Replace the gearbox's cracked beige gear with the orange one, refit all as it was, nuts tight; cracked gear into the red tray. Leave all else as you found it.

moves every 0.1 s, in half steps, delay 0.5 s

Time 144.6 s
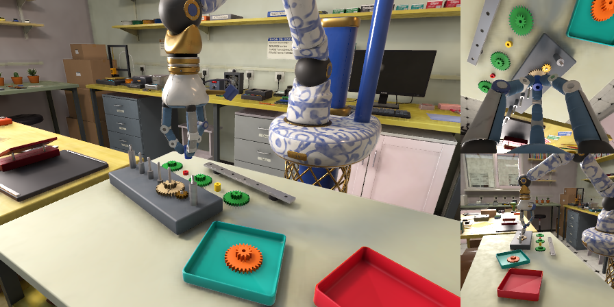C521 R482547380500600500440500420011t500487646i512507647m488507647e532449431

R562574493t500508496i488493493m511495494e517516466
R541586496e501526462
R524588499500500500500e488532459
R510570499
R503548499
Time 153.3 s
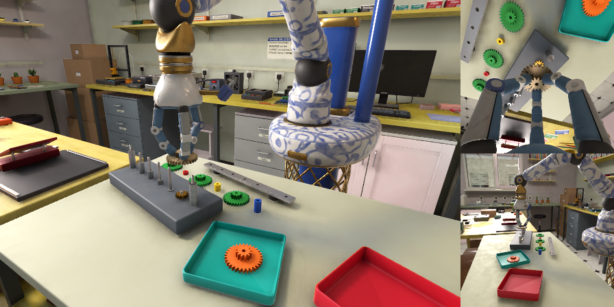C521 R479546374500600500439500420020t500481646i516509646m484508646e531453427

R588498438i488492494m514494493
R590498439
R588500438
R589500436
R588500438
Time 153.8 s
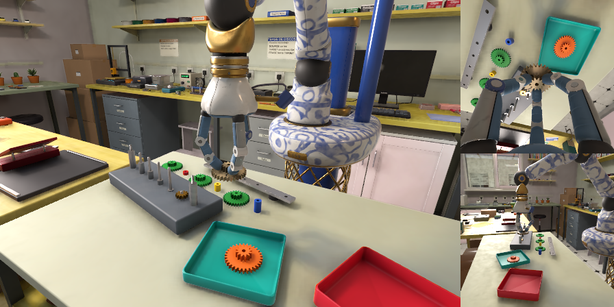C521 R503546357500600500439500420020t500481646i516509646m484508646e542453421

R587504440
R587510440
R584524440
R579540444
R564562456
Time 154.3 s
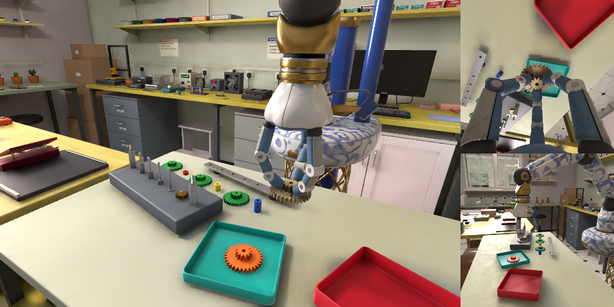C521 R527546340500600500439500421020t500481646i516509646m485509646e551457413

R545576472
R521566485
R507546493
R500522500
hold
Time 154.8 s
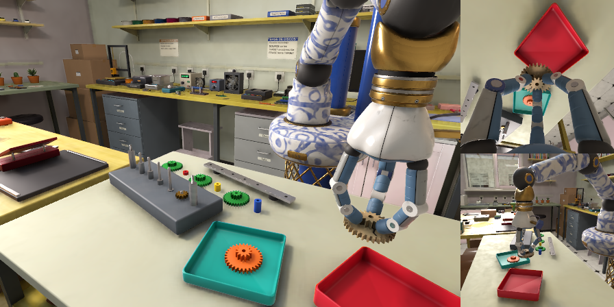C521 R550551324500600500439500421020t500481646i516509646m485509646e560470402

hold
hold
R498514499
R498530499
R498540499
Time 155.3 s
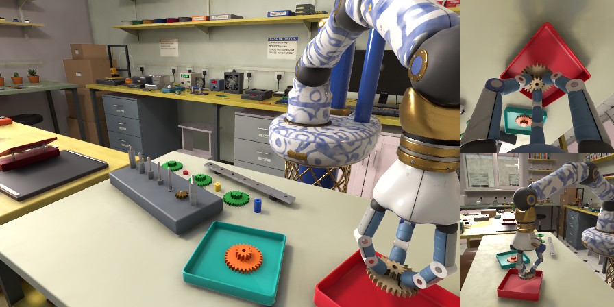C521 R557566320500600500439500420020t500481646i516508646m485509646e563479397

R498542499
R500530500
R500518500
hold
R500504500502500501500
